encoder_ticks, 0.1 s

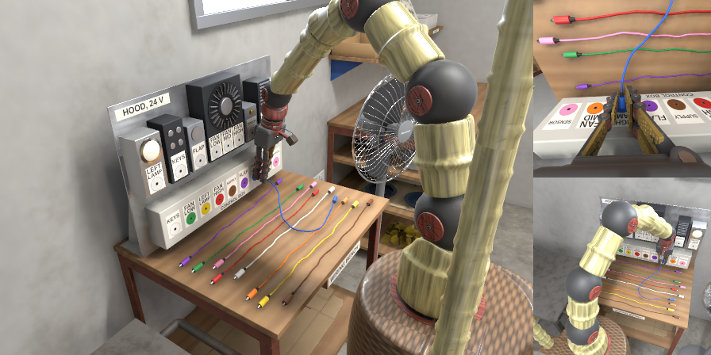R joints 22 16 26 91 9 35 -29, 631 -218 89, 23 1 -97, 0 100 1, 14. Torso joints 166. Camera -63 692 679, 53 -71 -47, -81 -58 -4
2302,2231,2341,3080,2155,2450,1717,14,166

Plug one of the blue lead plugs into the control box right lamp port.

2303,2227,2343,3083,2158,2446,1714,26,166
